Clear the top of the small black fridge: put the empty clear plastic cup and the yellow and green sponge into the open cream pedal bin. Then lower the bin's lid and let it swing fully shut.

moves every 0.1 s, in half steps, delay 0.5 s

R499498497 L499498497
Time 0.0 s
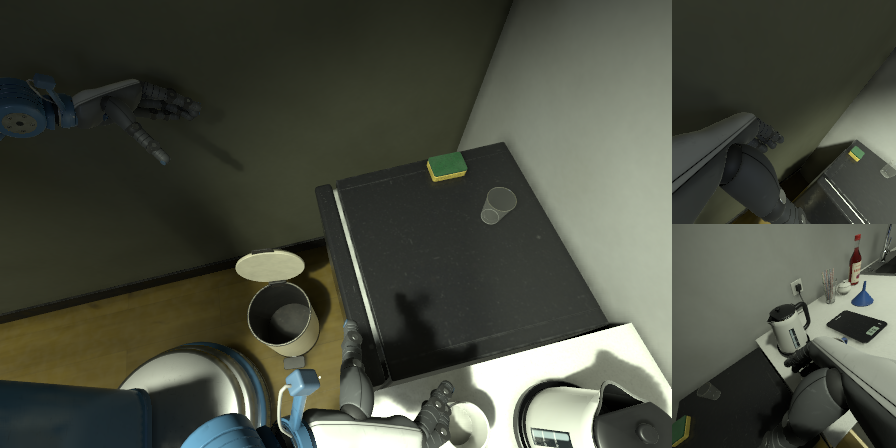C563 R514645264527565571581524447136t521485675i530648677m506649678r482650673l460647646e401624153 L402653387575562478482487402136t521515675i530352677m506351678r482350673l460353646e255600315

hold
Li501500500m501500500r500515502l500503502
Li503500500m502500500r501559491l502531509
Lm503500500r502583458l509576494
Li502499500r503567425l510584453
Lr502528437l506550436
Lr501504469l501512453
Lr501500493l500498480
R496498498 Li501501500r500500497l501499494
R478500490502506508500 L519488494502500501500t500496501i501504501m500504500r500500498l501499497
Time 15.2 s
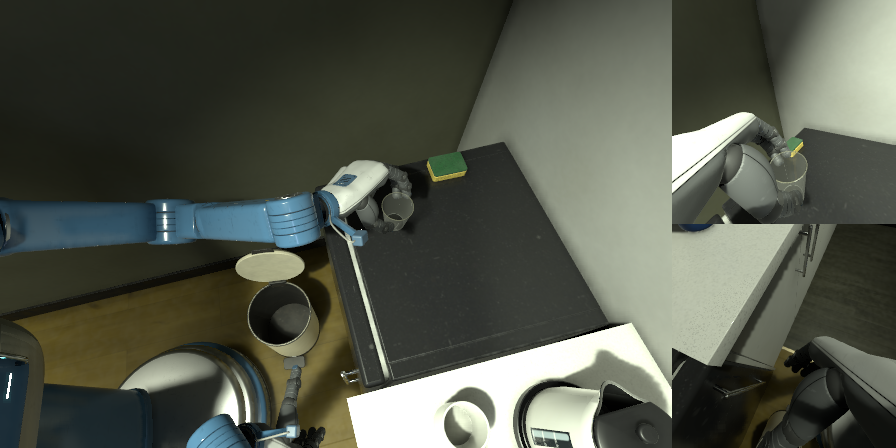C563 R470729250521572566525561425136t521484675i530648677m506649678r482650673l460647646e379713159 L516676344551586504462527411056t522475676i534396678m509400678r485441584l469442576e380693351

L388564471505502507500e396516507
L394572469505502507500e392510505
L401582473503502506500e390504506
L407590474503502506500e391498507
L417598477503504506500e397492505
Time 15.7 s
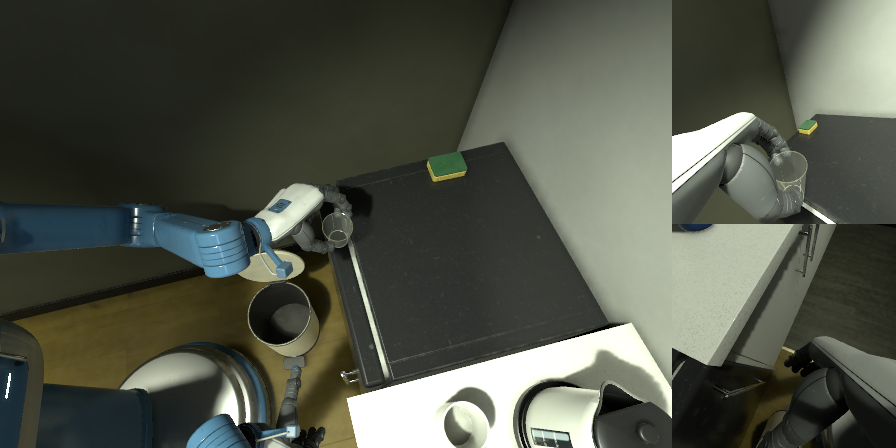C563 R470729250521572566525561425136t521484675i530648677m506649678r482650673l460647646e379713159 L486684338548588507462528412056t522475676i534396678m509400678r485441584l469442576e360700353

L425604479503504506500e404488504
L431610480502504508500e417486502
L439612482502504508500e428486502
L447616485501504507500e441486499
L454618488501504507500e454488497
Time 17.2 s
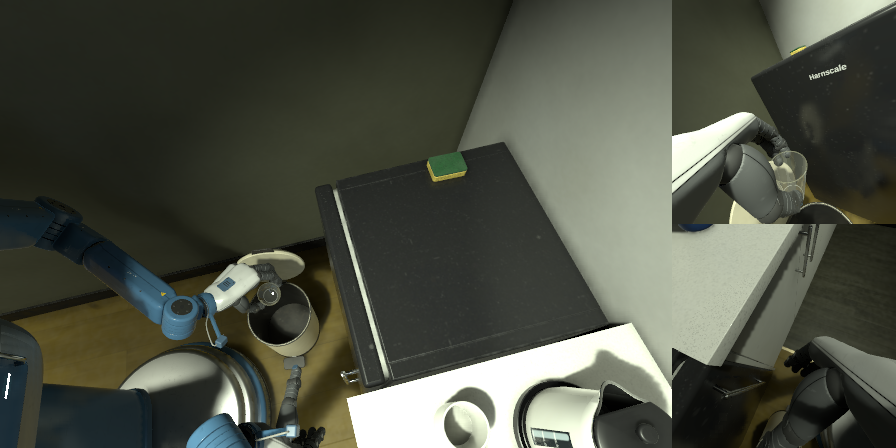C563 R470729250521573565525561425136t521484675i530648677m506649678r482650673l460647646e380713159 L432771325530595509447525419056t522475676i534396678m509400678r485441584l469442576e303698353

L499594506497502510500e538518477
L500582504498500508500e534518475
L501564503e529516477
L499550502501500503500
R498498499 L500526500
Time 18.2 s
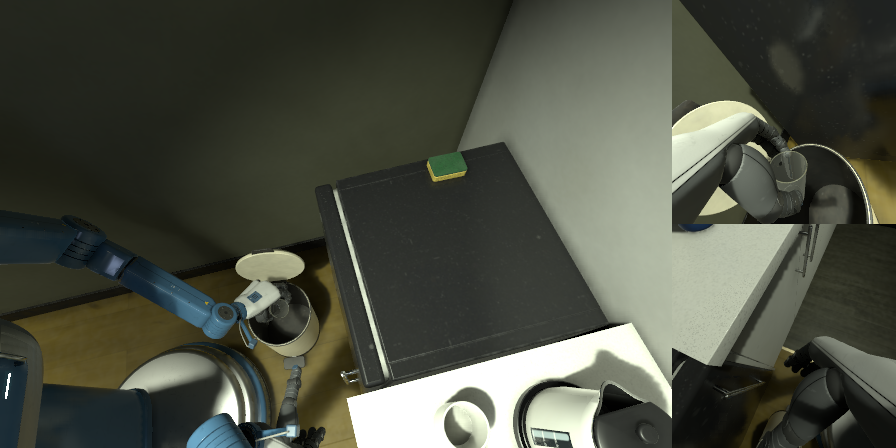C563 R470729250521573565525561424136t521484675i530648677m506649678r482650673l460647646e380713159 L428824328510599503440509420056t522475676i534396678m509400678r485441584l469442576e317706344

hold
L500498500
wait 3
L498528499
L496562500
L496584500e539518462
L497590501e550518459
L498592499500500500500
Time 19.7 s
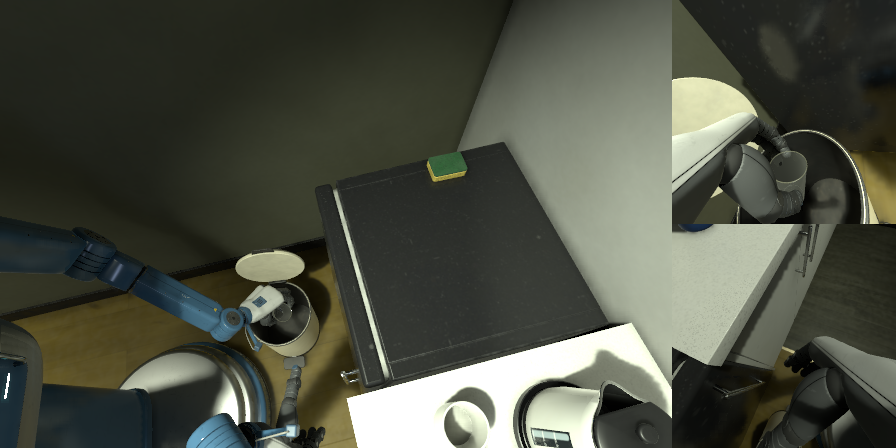C563 R470729250521573565525561424136t521484675i530648677m506649678r482650673l460647646e380713159 L428844329510599503440508421056t522475676i534396678m509400678r485441584l469442576e328711333

L498524499t500499500i500501500m500501500
L499506497t500501500i500499500m500499500
hold
Lt500501500i500499500m500498500
Lt500501500i500499500
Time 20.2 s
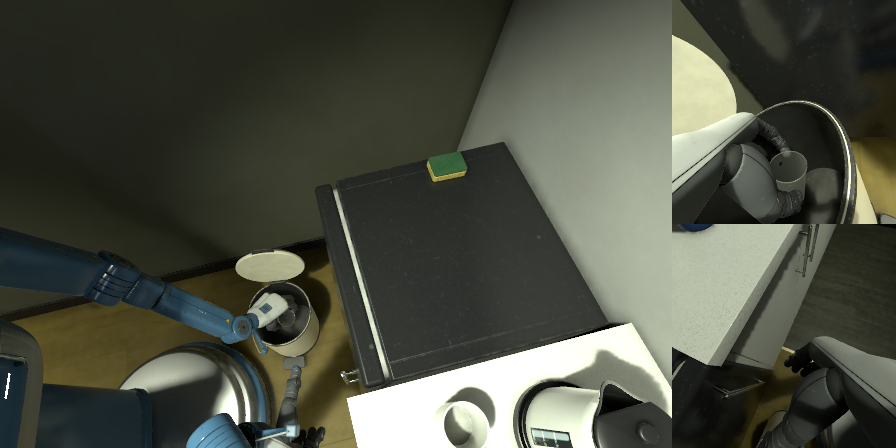C563 R470729250521573565525561424136t521484675i530648677m506649678r482650673l460647646e380713159 L428864329510599503440508421056t522475676i534396678m509400678r485441584l469442576e344713321

Lt500503500i500497500m500497500
Lt500506500i500493500m500492500r500501503l500501502
Lt500507500i500492500m500487500l500500503
Lt500504500m500490500l500500504
Lt500501500r500500503l501500502
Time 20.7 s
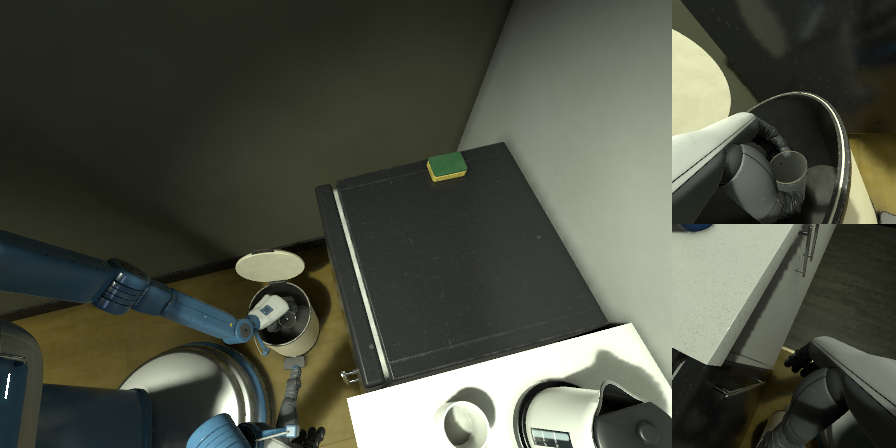C563 R470729250521573565525561425136t521484675i530648677m506649678r482650673l460647646e380713159 L428867329510599503440509420059t522477677i534394678m509398678r485441584l469442576e349713317

Lt500499500l501500502
Lr500500503l500500502
Lt500499500r500500503l500500502
Lr500500503
Lr500500503l501501501
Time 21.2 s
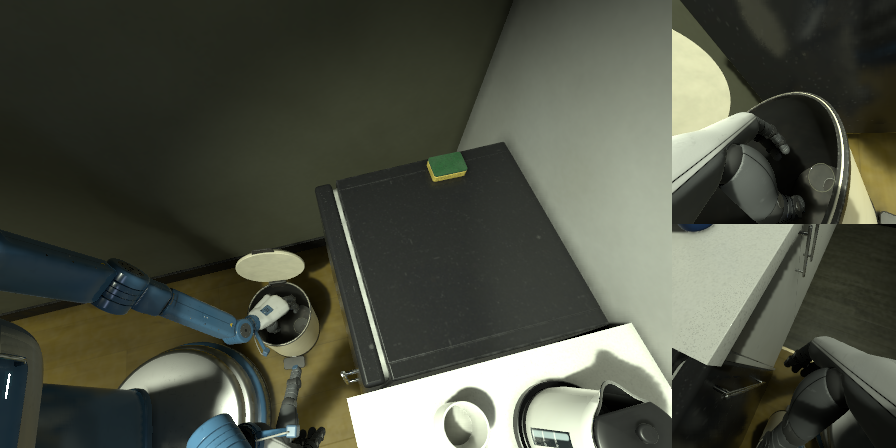C563 R470729250521573565525561425136t521484675i530648677m506649678r482650673l460647646e380713159 L428867328510599503440509420077t521484677i534386678m509385678r486442587l468442579e349713317

Ll501501501
L500494500t500501500i500498500m500498500r500500502
L500472500t500505500i500494500m500495500l501501501
L500446500t500508500i500492500m500493500e434498550
L497426501l501501501e421492561
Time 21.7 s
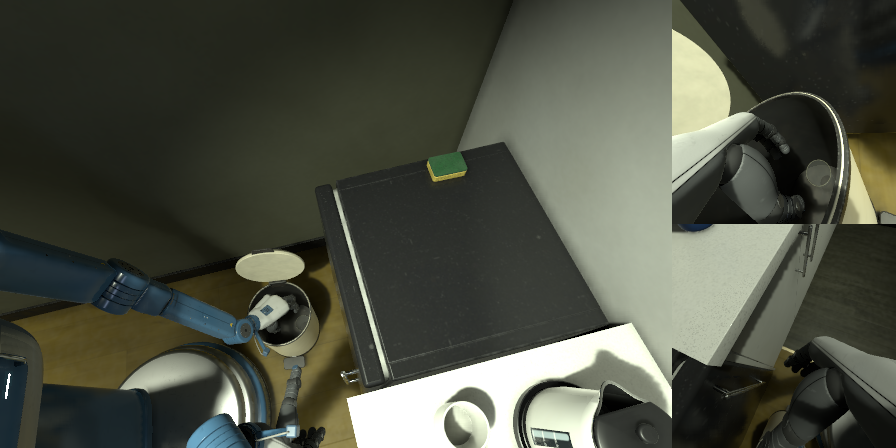C563 R470729250521573565525561425136t521484675i530648677m506649678r482650673l460647646e380713159 L428867328510599503440509420076t521483677i534385678m509385678r486442591l469442582e349713317

L500416500499500497500t500503500m500497500e423488558
L500408500500500496500e426484555
L501392498501502494500e427480558
L500376496501502494500e427474558
L500368496502500492500e433472555
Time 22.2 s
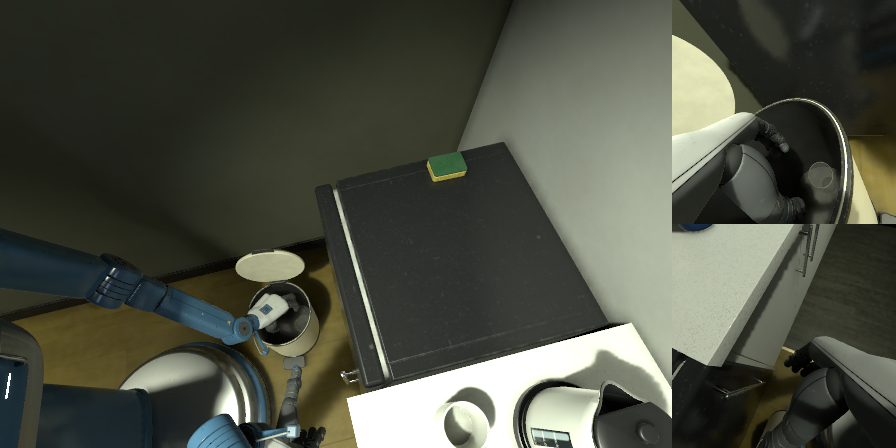C563 R470729250521572566525561425136t521484675i530648677m506649678r482650673l460647646e380713159 L428860328510599504440509420089t521488677i534378678m509379678r486443594l470444584e337713325

L501366494503500490500e441472550
L501368494503500490500e448474545
L503366495504500489500e454474538
L506366497503500486500e460474535
L506368497503500486500e467474532
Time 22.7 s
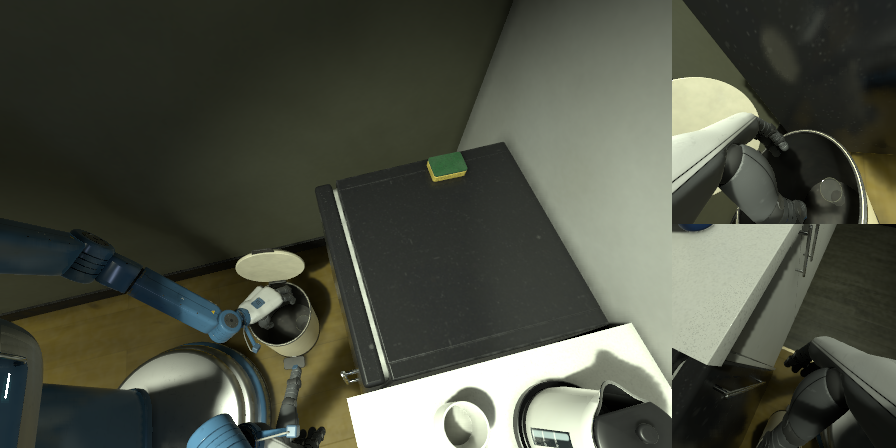C563 R470729250521572566525561425136t521484675i530648677m506649678r482650673l460647646e380713159 L428831328513599505440512420092t521490677i534377678m509377678r486443594l470444584e317707340

L507368499506498485500e473478528
L511368504506496485500e477480526
L515368510503496486500e484482525
L519368515502494488500e492484523
L522370521502492488500e502488522
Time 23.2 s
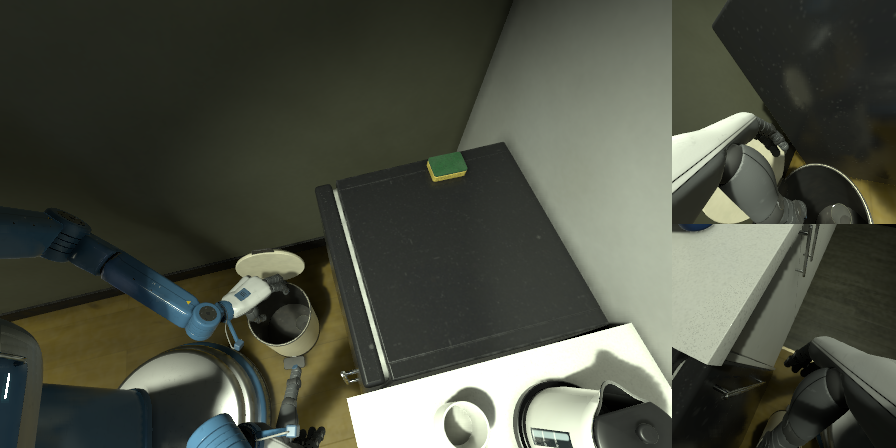C563 R470729250521572566525561425136t521484675i530648677m506649678r482650673l460647646e380713159 L429799327522597507442519421092t521490677i534377678m509377678r486443594l470444584e306701349

L528372527503492490500e512492520
L535376533502492492500e523498520
L543378537500488491500e537502516
L551384544498486492500e552508510
L559388546498486492500e563514505
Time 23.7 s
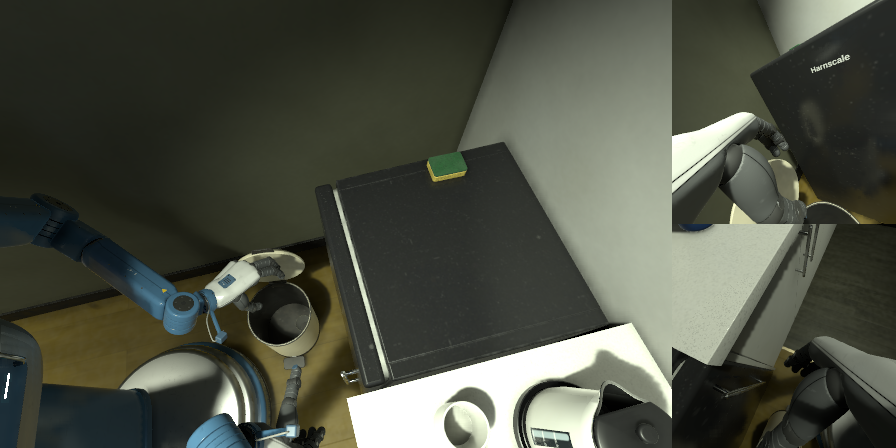C563 R470729250521572565525561425136t521484675i530648677m506649678r482650673l460647646e380713159 L433761330534593512449529419092t521490677i534377678m509377678r486443594l470444584e300695357

L566396550497484494500e580518500
L574402552497482494500e593520496
L583410552497482494500e605518492
L587416553494482494500e614516487
L594422554494482494500e620510486
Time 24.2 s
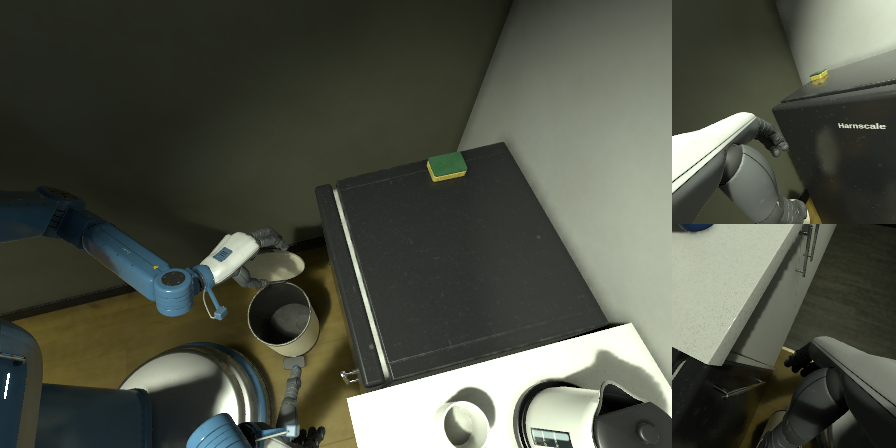C563 R470729250521573565525561425136t521484675i530648677m506649678r482650673l460647646e380713159 L443732339539591514458532415092t521490677i534377678m509377678r486443594l470444584e307695361

L596430553495480493500e625502484
L602438551493480492500e626494483
L605446553492480493500e627488481
L610452554492480493500e625480480
L613460553493480492500e622472478
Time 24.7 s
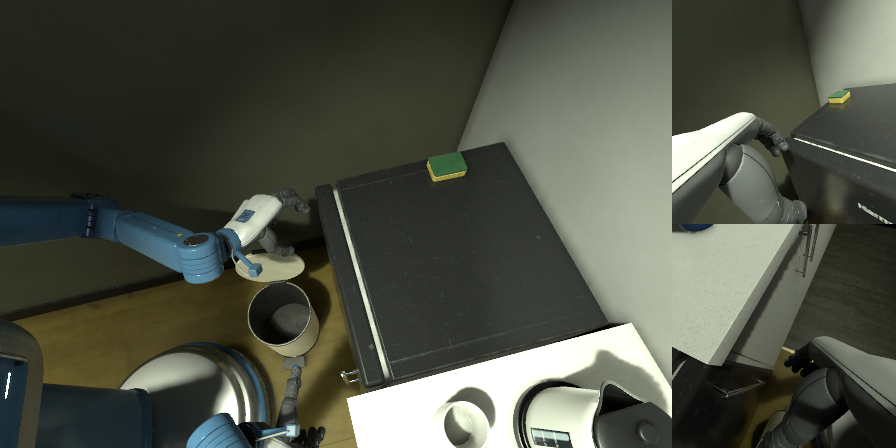C563 R470729250521573565525561424136t521484675i530648677m506649678r482650673l460647646e380713159 L466706355542590516475528407092t521490677i534377678m509377678r486443594l470444584e338700359

L614466554493482492500e617464478
L614474554494482494500e615458477
L616480555494482494500e613450478
L617486553492482493500e609444476
L609492551492484493500e601440478
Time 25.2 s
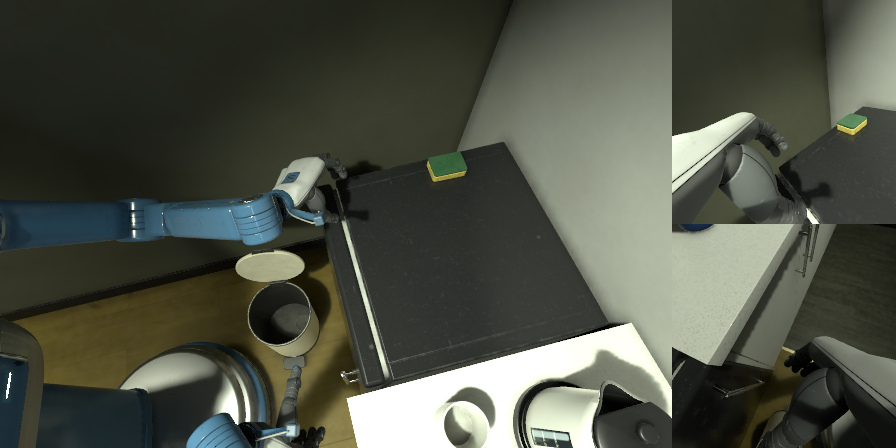C563 R470729250521573565525561424136t521484675i530648677m506649678r482650673l460647646e380713159 L492693368542589516492522403092t521490677i534377678m509377678r486443594l470444584e365697355

L600498546494486494500e592438478
L587502541497488494500e580440480
L575502534498490495500e569442483
L558504527499492497500
L543504521499494497500
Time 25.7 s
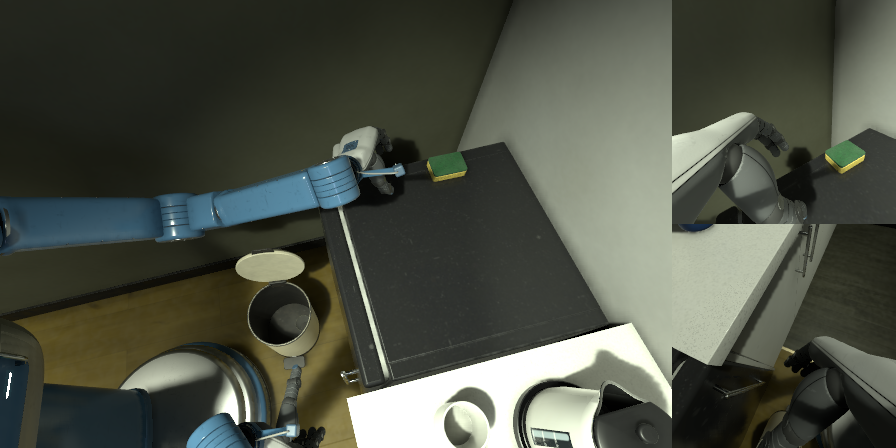C563 R470729250521573565525561424136t521484675i530648677m506649678r482650673l460647646e379713159 L527687384543589515510512401092t521490677i534377678m509377678r486443594l470444584e402681348

L522502510
L505500503
hold
hold
hold
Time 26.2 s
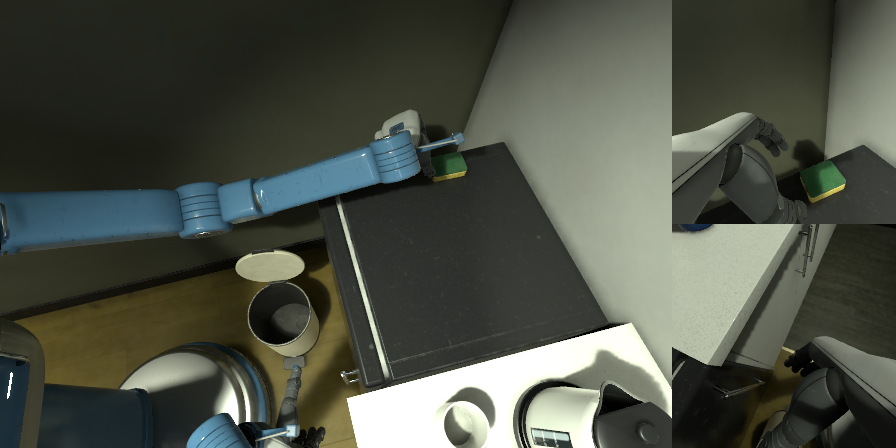C563 R470729250521573565525561424136t521484675i530648677m506649678r482650673l460647646e379713159 L547688393543589514519507402092t521490677i534377678m509377678r486443594l470444584e417669345

hold
L519520503
L539542508501500498500
L545558509
L540562511
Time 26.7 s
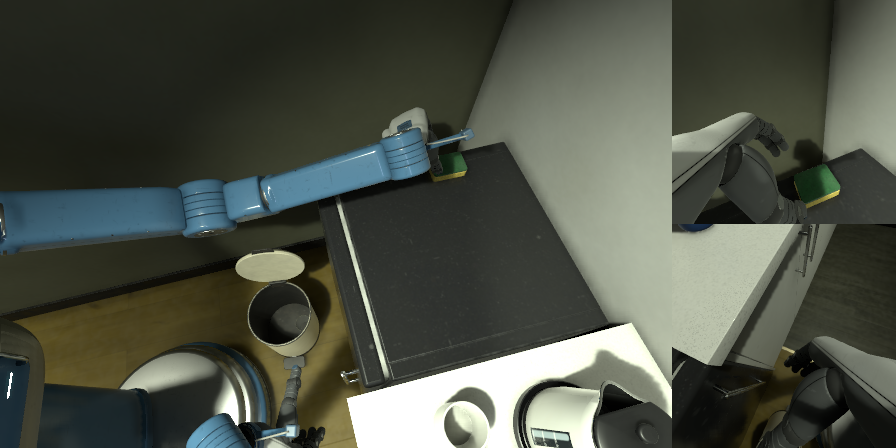C563 R470729250521573565525561425136t521484675i530648677m506649678r482650673l460647646e379713159 L550688395544589515520507402092t521490677i534377678m509377678r486443594l470444584e419666344

L532558508
L526550507
L518540505
L512528502
L504514502
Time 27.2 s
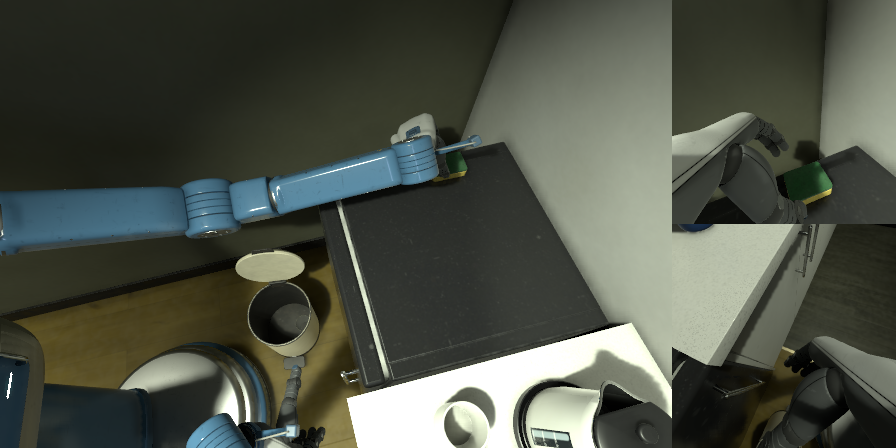C563 R470729250521573565525561424136t521484675i530648677m506649678r482650673l460647646e379713159 L558698397544589515520507402092t521490677i534377678m509377678r486443594l470444584e426659340

hold
hold
Lt500497500i500502500m500502500
Lt500494500i500506500m500505500
Lt500491500i500509500m500508500
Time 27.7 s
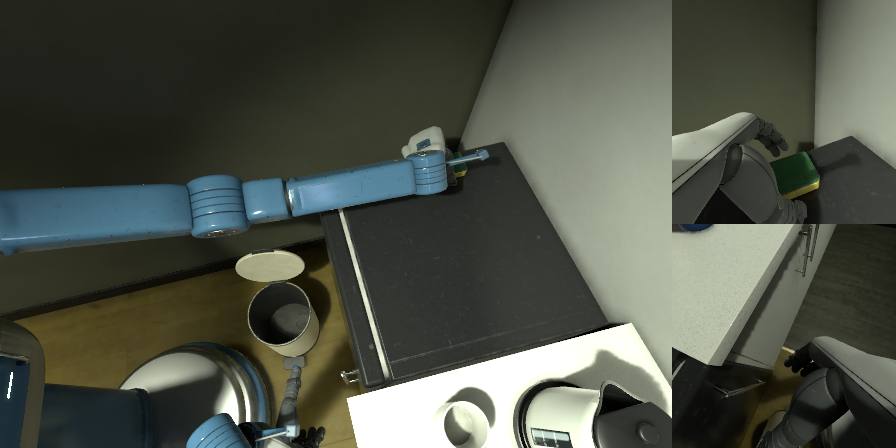C563 R470729250521573565525561424136t521484675i530648677m506649678r482650673l460647646e379713159 L564710399544588515520507402092t521490677i534377678m509377678r486443594l470444584e431652337

Lt500490500i500510500m500510500
Lt500489500i500510500m500511500
Lt500490500i500511500m500511500
Lt500491500i500511500m500511500
Lt500491500i500505500m500506500
